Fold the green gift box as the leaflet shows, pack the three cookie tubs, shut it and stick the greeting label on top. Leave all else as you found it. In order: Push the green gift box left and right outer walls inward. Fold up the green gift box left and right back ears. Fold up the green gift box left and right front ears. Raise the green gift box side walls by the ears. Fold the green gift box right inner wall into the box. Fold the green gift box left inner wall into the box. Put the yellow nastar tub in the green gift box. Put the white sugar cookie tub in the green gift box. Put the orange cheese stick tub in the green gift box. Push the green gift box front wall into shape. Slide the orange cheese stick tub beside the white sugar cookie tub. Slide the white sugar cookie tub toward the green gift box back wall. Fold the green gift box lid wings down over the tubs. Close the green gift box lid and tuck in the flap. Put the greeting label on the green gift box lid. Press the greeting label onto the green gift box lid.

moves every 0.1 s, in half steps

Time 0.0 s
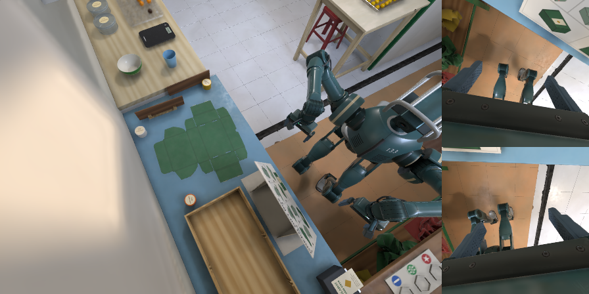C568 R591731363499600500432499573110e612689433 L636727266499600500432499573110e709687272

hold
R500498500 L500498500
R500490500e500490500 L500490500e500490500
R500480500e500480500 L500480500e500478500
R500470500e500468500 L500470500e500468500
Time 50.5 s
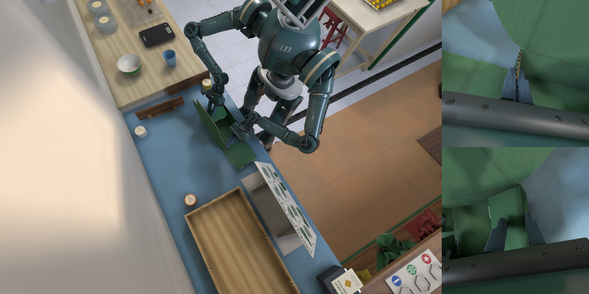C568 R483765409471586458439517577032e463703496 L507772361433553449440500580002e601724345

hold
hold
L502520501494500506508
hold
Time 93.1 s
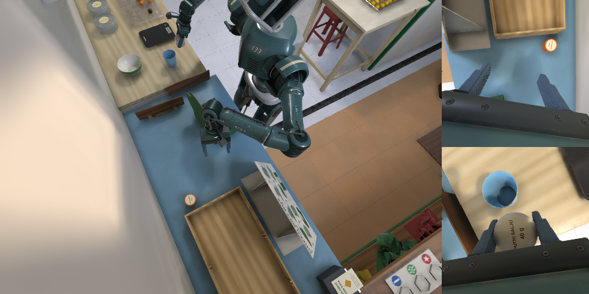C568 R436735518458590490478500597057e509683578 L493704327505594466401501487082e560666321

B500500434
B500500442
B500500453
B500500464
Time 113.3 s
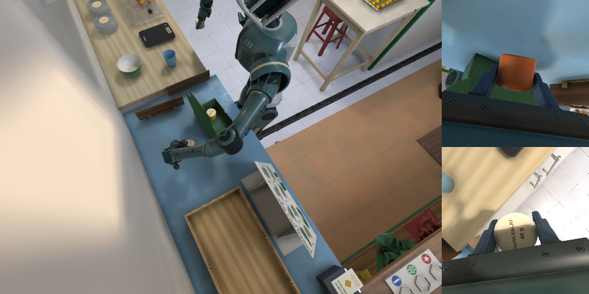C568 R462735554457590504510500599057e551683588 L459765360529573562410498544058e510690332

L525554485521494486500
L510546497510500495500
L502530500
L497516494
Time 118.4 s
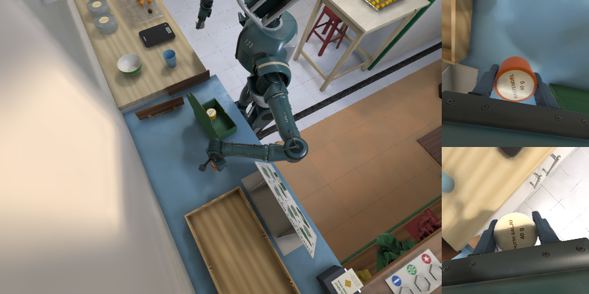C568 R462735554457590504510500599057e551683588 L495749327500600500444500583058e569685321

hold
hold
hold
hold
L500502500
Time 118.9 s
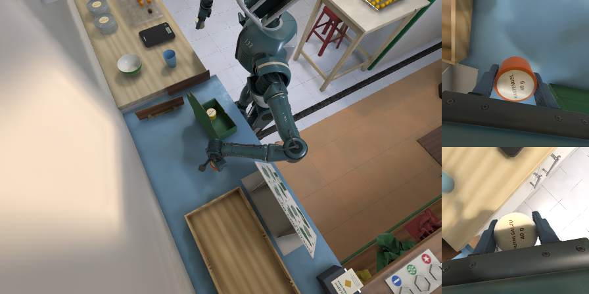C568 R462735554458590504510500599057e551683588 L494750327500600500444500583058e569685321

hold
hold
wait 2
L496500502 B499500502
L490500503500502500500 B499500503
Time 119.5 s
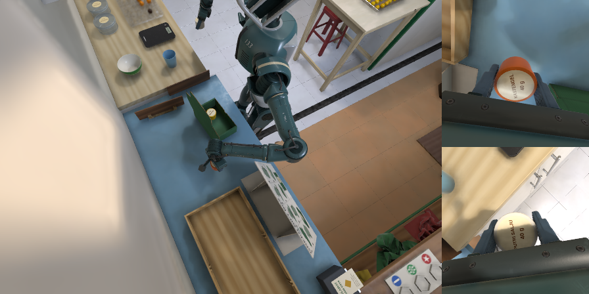C568 R462735553458590504510500600057e551683588 L494750327500600500444500583058e569685321

L486500503 B498500505
L480500506500504500500 B497500507
L477500508 B496500509
L473498510500504502500 B495500511
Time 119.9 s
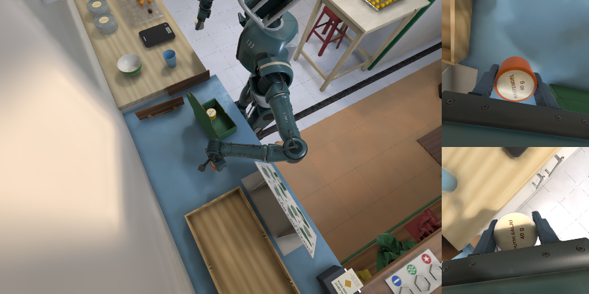C568 R461735551457590503508500600057e549683588 L494750327500600500444500583058e568684321

L469498511502506502500 B495499512
L463500511502506500500 B494499514
L459500513500506500500 B494499515
L457500514500506500500 B493500516
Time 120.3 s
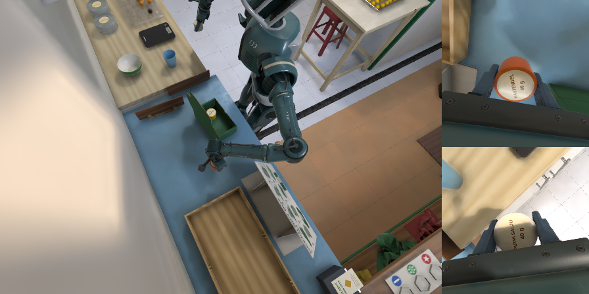C568 R460735548457590502504500600057e546683588 L494750327500600500444500583058e568682320

L455500516500508500500 B492500518
L450500516500508500500 B492500519
L446500517500508502500 B491499521
L442500518500508502500 B491499521
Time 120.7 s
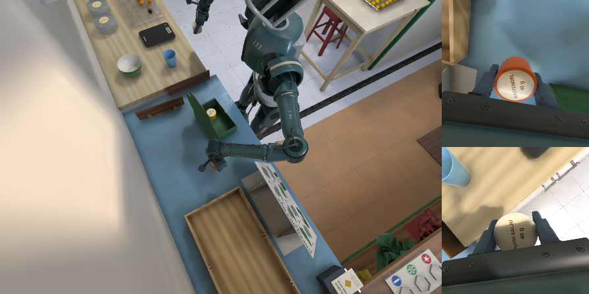C568 R458735542457590499498500600057e542683587 L494750327500600500444499583058e568679320

L442500519500510500500 B490499522
L439500520500510500500e434482504 B490499523
L437500521500510500500 B490499524
L437498520500510500500 B490500525
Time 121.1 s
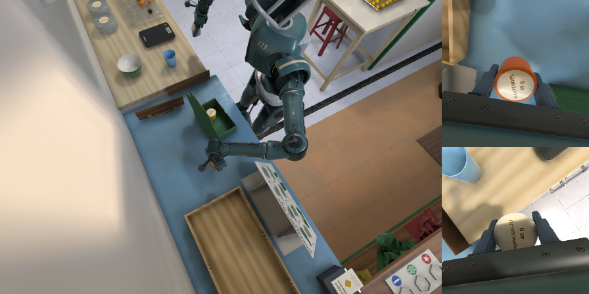C568 R457735536457590496491500600057e538683587 L494750327500600500444500583058e567676321

L436500523500510500500 B489500525
L436500522500510502500 B489499525
L435500523500510502500 B489499525
L433500521500510500500 B489499526
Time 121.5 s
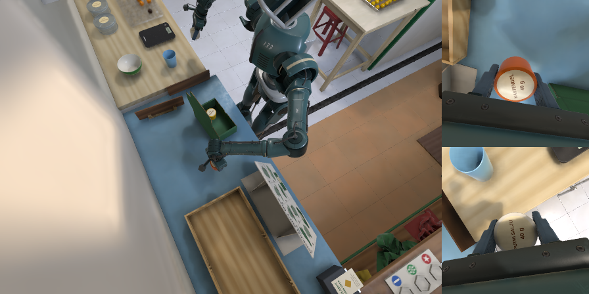C568 R455735529458590493484500599057e533683585 L494750327500600500444500583058e567675324

L432500522500510500500 B489499526
L435500521500510500500e432494519 B489499525
L435500522500510500500 B490499525
L436500521500510502500 B490499525
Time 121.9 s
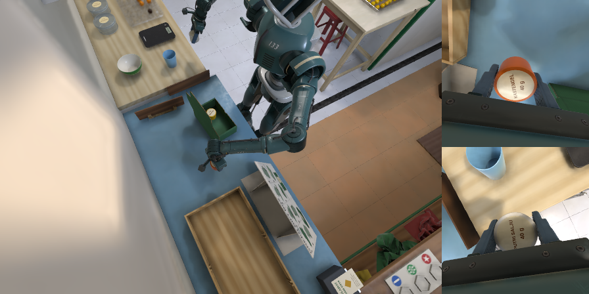C568 R454735522458590490477500597057e528683584 L494750327500600500444500583058e566674329

L438500521500510502500 B490499524
L440500518500510500500 B490500523
L443500518500510500500 B490500522
L445500518500508500500 B491499521
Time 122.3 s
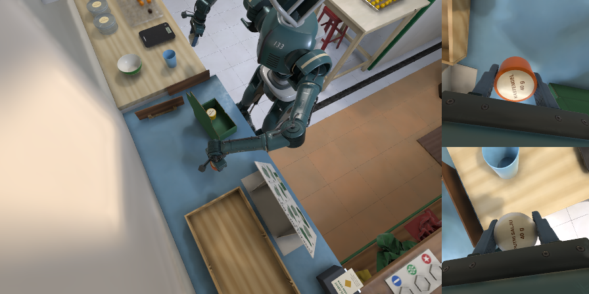C568 R454735515459590487470500595057e523683582 L494750327500600500445499583058e567676334

L447500517500508500500 B491499520
L448500517500508500500 B492499520
L454500516500506500500 B492500519
L457500513499506502500 B493500517
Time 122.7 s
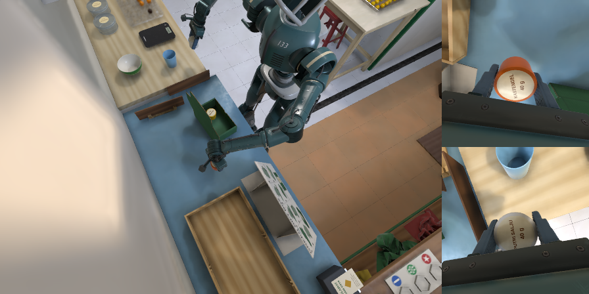C568 R454735510460590485465500594057e519683580 L495750327500600501444499583058e567678340

L462500512499506502500 B494500515
L466500511500506500500 B494499513
L468500511e464502520 B495499512
L472500510498504499500e469500518 B495500510
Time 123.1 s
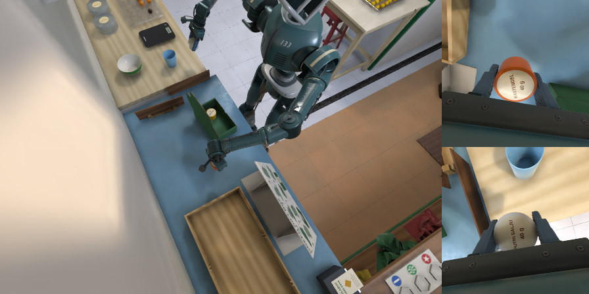C568 R455735506461590483461500592057e517683579 L494750327500600500444499583058e566679345

L478500506e477502514 B496500509
L483502504500502500500e482504512 B497500507
L488498503500502500500 B498500506
L490498502500502500500
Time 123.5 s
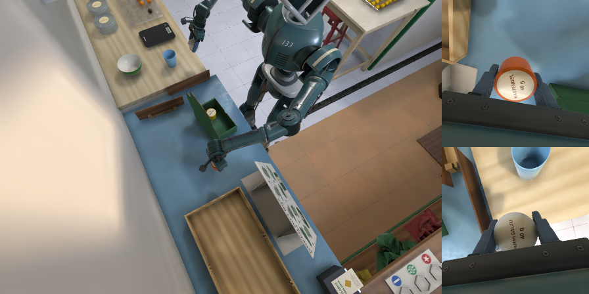C568 R455735504461590483459500591057e515683578 L495750327500600500444500583058e566680348

hold
hold
hold
R499504471500498500500 L529502524
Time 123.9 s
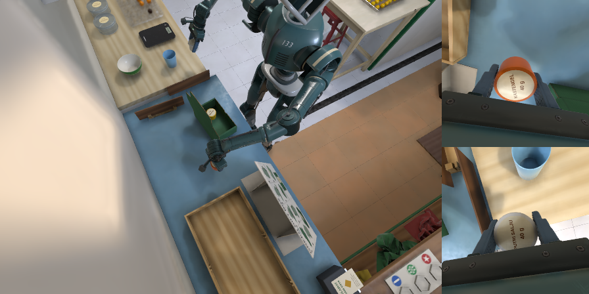C568 R455735504461590483460500591057e515683578 L495750327500600500444500583058e565680348

R499510443500496500500 L560504548
R499512423500494500500 L579504563
R497514418500494500500 L586506568e581476464
R496514415500494500500 L584506578e573474473
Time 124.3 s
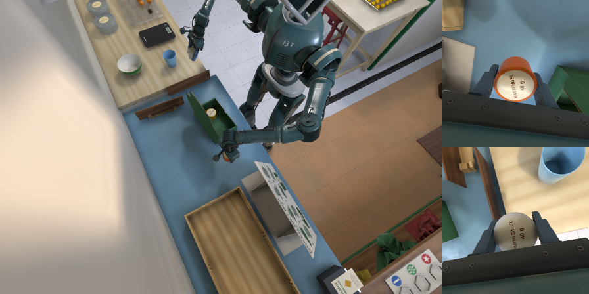C568 R454738488462591481456500590057e501681570 L511751340500600499444500583058e581675340

R496514415500494500500 L579506585501502498500
R498516414500492500500 L557506595
R501518413500492500500 L526506605
R507520415500494500500 L493506611
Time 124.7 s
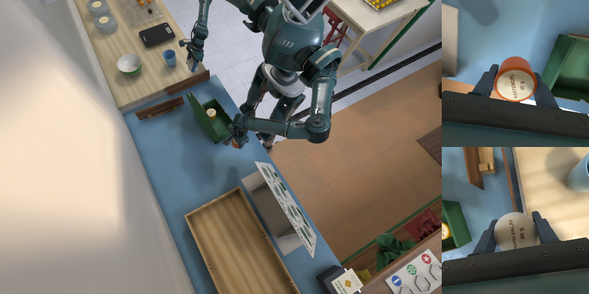C568 R454741470463591480451500587057e486679556 L520753360500600499445501583058e588673337

R516524420498494499500e448496429 L471506610502500501500e435496524
R523526423498492499500e455500428 L454508604
R530530426500492500500e460504428 L441508599
R532532427499492502500e462510422 L431508592
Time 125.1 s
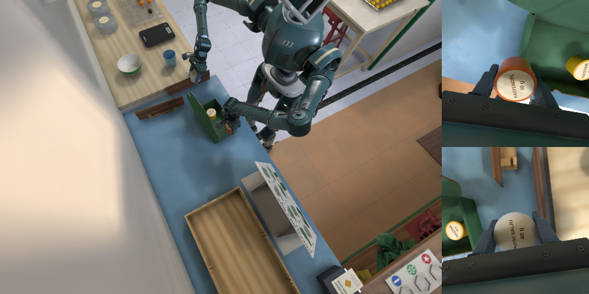C568 R459747454465591478447500585057e476679540 L510754382500600500445500583058e572673344

R534534428499494502500 L425508587
R526524446500496500500 L441506564
R514510473 L473504532
hold
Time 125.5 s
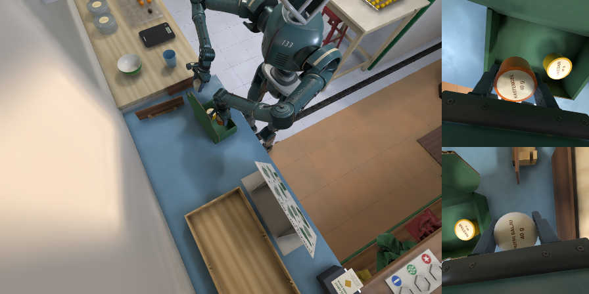C568 R463751444465591477445500584057e471681528 L500756393500600500445500583058e559676353

hold
hold
hold
hold
R497500501 L499500497
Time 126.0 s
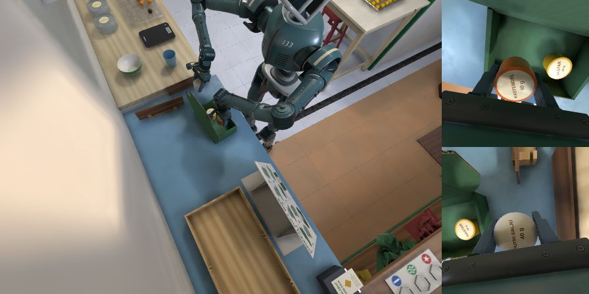C568 R463751444465591477445500583057e471681528 L501756392500600500445500583058e559676353

hold
hold
hold
L503536499
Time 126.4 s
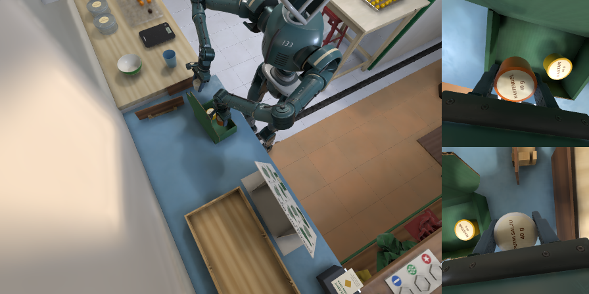C568 R463751445465591477445500583057e471681528 L500756392500600500445500583058e559676353

L504576500500498500500
L504598502e485552513
L501592503e490548513
L502572501e490540513
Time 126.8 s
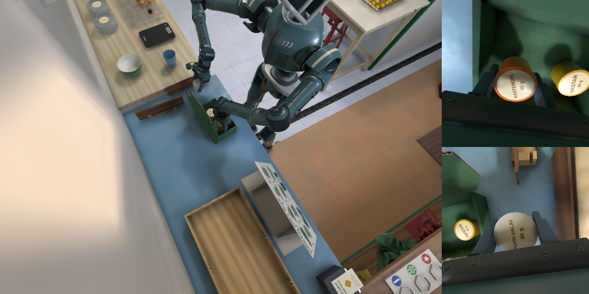C568 R463751445465591477445500584057e471681528 L501773392500600500444500583058e557685355

L503552499
L500526500
L500508500500500500512
L500502500
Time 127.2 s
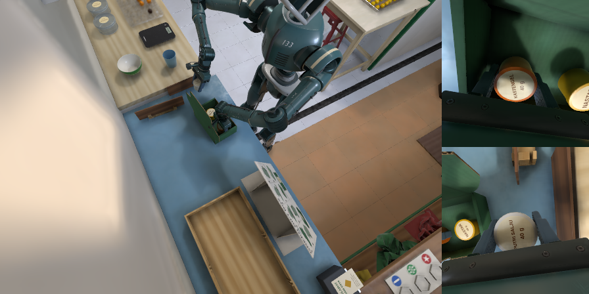C568 R463751445465591477445500584057e471681528 L501780392500600500444500583062e556689356

hold
hold
L500492500
L500460500
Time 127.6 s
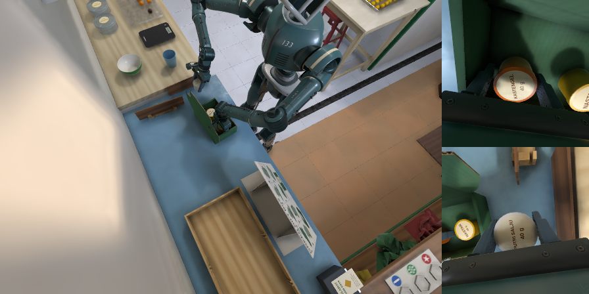C568 R463751445465591477445500583057e471681528 L501779392500600500444500583070e557689356

L500424500
L504404495499502502500e515440480
R502500495 L509408484499506506493e529438473
R512502462 L510424458495520522500
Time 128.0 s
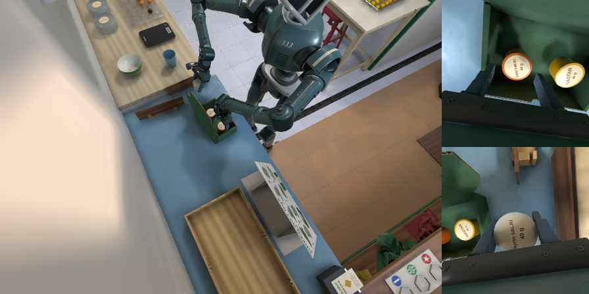C568 R463751444465591477445500583057e471681528 L502762391498600499445499584065e560678352

R524506425 L510442432490534537492
R534508403500498500500e483504399 L510452417488540547500
R533506401 L509454414487542549493
R532506403 L508452418487542549500
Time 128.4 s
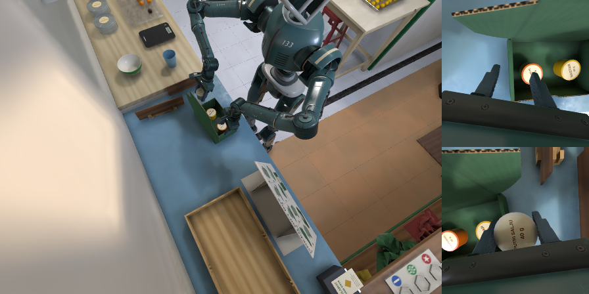C568 R469752427465591477444500583057e469682509 L504751375467594496471494595050e581672340

R533506405 L503452425486542546500
R532504403e513510401 L475446437486542546500
R532506403e520506400 L453448453487540545500
R531508404 L459464473492526529500
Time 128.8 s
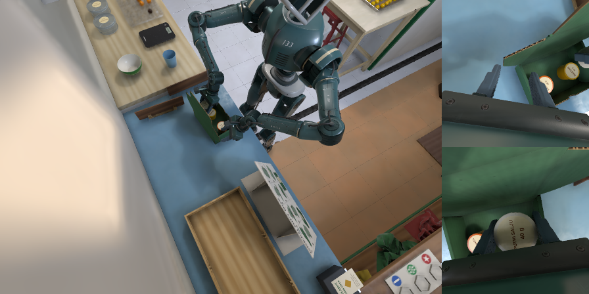C568 R476754407465591477444500583057e471685488 L500740362437578503502498600050e600673335

R529512410 L484486491497510512500
R517540442
R502572475497498501500
R495592496e513548490
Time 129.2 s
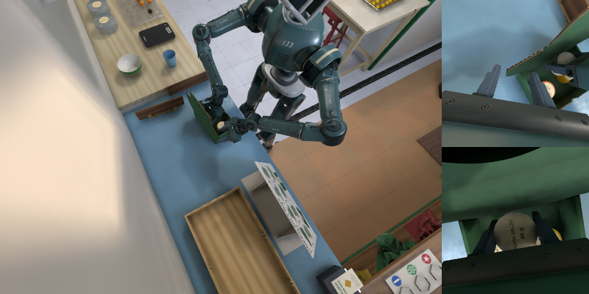C568 R479762394465591477444500583057e476691475 L498738361433574505507500600050e601673335

R496590500e514546493
R499574502e513536490 L500500500
R501552503e509526495
R500526500e505516498
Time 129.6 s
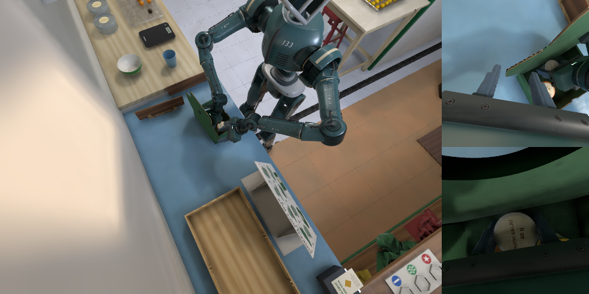C568 R479777393465591476444500583057e479699473 L498738361434575504507500600050e601673335

R500508500500500500512
hold
hold
hold
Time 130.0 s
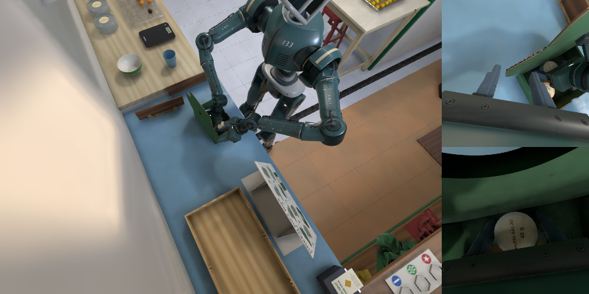C568 R479779393465591476444500583069e479700473 L498738361433575504507500600050e601673335

R499494502
R499460502
R499420502
R498402510e478442521
